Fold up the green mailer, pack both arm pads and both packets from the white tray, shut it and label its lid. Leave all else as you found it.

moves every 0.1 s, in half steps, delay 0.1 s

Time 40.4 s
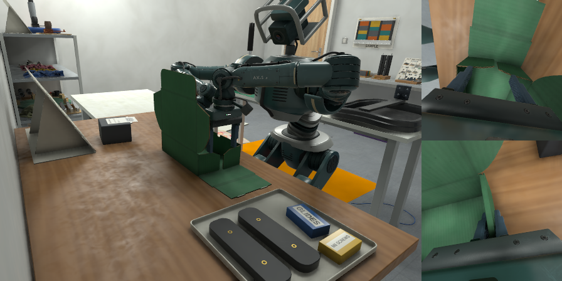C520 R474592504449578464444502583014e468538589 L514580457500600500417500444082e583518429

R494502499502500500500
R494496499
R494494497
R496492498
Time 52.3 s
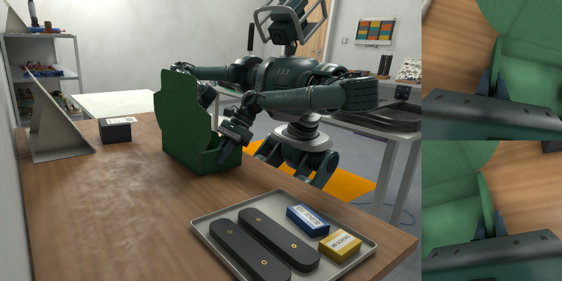C520 R474593503452581466444502583014e468539589 L511589452451581467444499583010e594528423

L498498500
L498498500
hold
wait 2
L498510500500502502506
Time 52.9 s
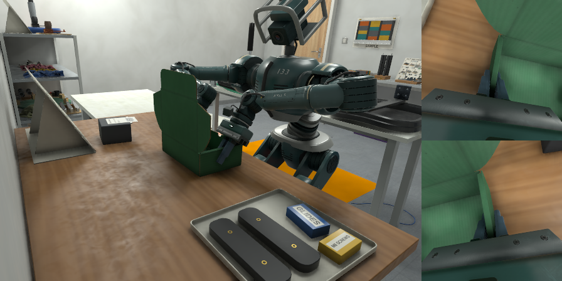C520 R474593503452581466444502583014e468539589 L511589452451581466444501583009e593528424

L498520500
L500526500
L500536502
L500544502
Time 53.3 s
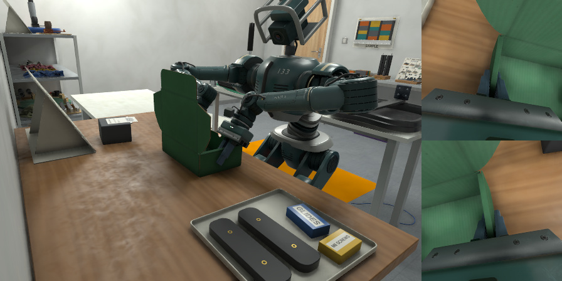C520 R474593503452581466444502583014e468539589 L510590452449579465444500583010e593529423

R496520504498500504497 L500546502
L500540502
R496522504500500502497
L498526500
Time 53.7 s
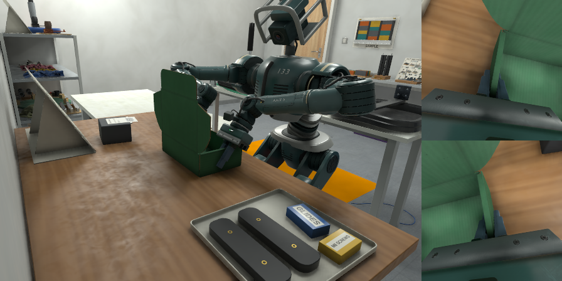C520 R474593503451581466445502583010e468539589 L511592452451580465443501582010e592531423

R496522502498500502497 L498520500
L498518500
hold
hold
R496518502 L498514500e500498500
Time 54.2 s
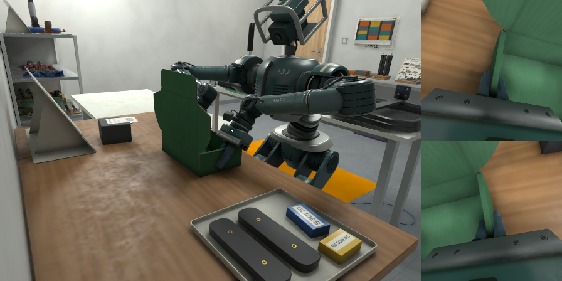C520 R474593503451581466445501583010e468539589 L511593452451580465443501582009e592531423

R496506502e500492504 L498504500e500488500
R496490502e500478504 L498486500e502476500
R498468502e501466506 L498464500e504464500
R498448502e499456506 L500448502e506454499
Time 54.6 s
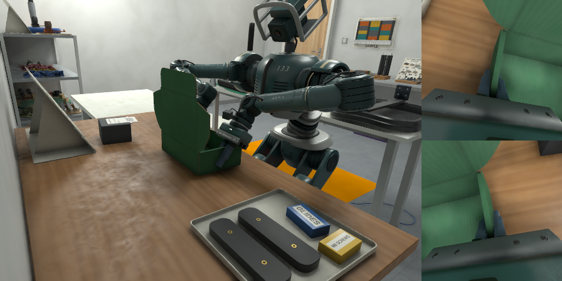C520 R473591504451580467445501583010e468536588 L510590452451580465444501583010e592528424

R498452500e501458506 L502452502e508458497
R498458500e500460504 L502458500e506460497
R498460500e500458504 L500460500e506458497
R498458502e500456504 L500458502e506454497
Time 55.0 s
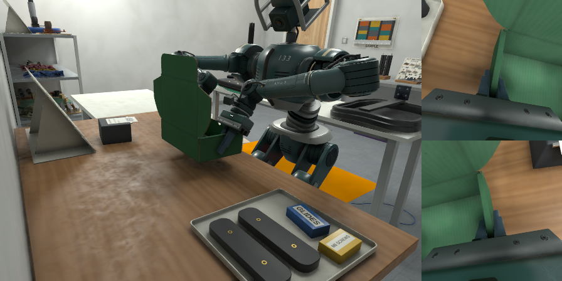C520 R473580504451580466445501583010e468526589 L510579452451580465444501583009e592518424

R498458502e500456504 L500456502e506456497
R498458500e500458504 L500458500e508456497
R500462500e500462504 L502462500e506460499
R500468500e500466504 L502466500e506466497
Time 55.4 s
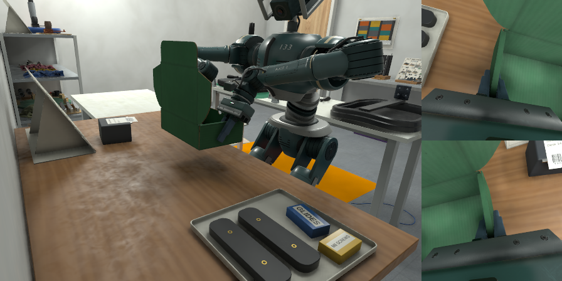C520 R473571504451580466445501583010e468516589 L510570452451580465444501583009e592508424

R498478500e500472504 L500476502e504472498
R498492500 Le504486498
hold
hold
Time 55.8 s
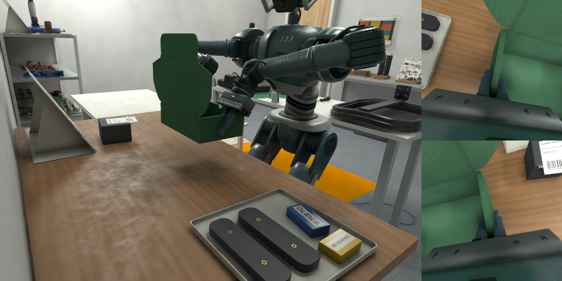C520 R473567504451580466444501583010e468510589 L510566452451580465444501583009e592502424

hold
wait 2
B500503499
B500507498
R500500500 L502500500 B501512496
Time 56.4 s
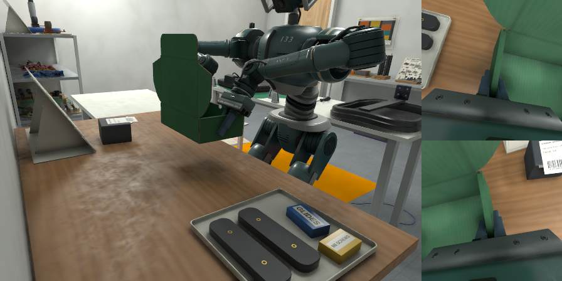C520 R473567504451580466445501583009e469511588 L510566452451580465444501583009e592502423

B501517495
B502522494
B502525493
B502528492
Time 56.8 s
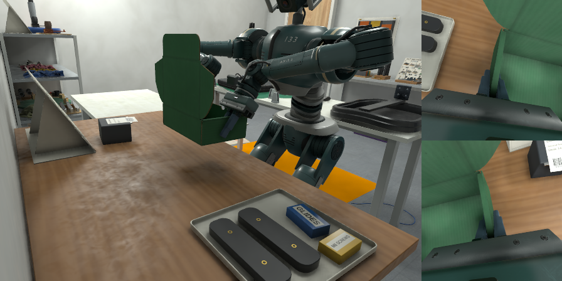C520 R476567499450580467446501584009e473511584 L513566447450580466445501583009e593502417

B502531491
B502534490
B503536490
B503537490
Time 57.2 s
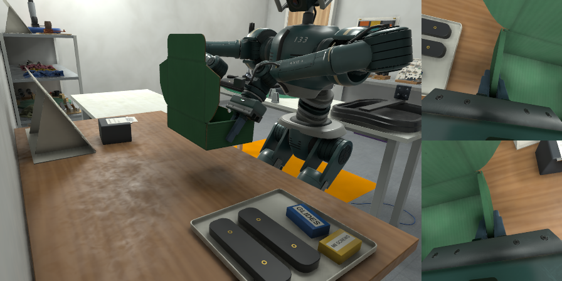C520 R482567491449580468448501585009e480511576 L516566437450580467447501585009e596502405

B503537489
B503536489
B503535490
B502534490
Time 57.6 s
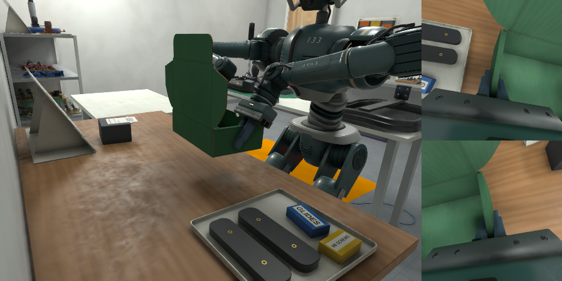C520 R488567480448580470451501587009e489511565 L521566425448580469450501587009e599502391

B502532490
B502530491
B502526493
B502523494
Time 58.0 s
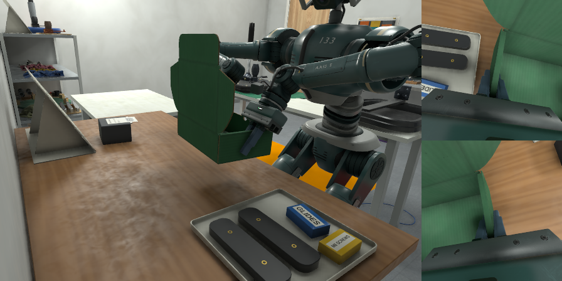C520 R493567470447580471453501588009e497511555 L524566415448580471453501588009e602502378

B501519495
B501514496
B500509497
hold
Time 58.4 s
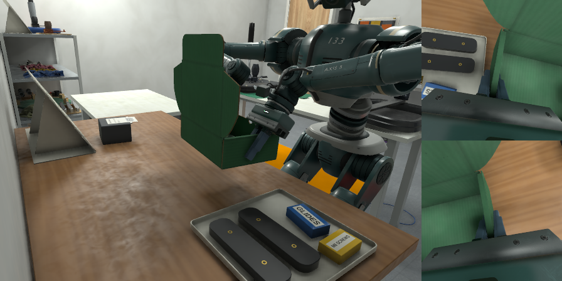C520 R496567464447580472455501589009e501511549 L526566408447580472454501589009e603502371

hold
hold
hold
hold
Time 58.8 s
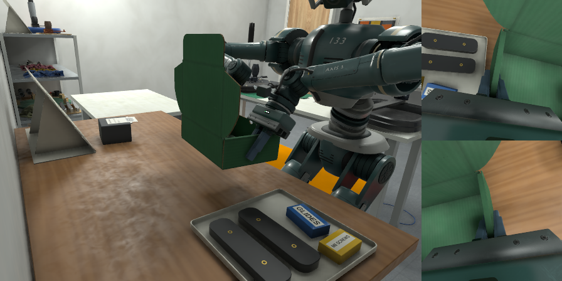C520 R496567464447580472455501589009e501510549 L526566408447580472454501589009e603502370

R466502497500500500495 L466504497500500500490
R431506492 L431510494
R419514492 L419516494
R427520491 L425524495e450510525
